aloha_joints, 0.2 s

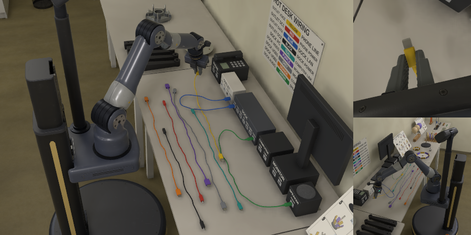R joints -35 48 65 6 49 -15, 556 368 77, 21 23 -95, 73 -68 -1, 14. Torso joints 383. Base. Camera -38 -1305 1280, 21 73 -65, 96 -26 2
[-0.611, 0.846, 1.138, 0.097, 0.848, -0.262, 0.13, 0.383, 0.000, 0.000, 0.000]

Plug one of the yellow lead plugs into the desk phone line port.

[-0.652, 0.914, 1.010, -0.026, 0.897, 0.108, 0.00, 0.383, 0.000, 0.000, 0.000]
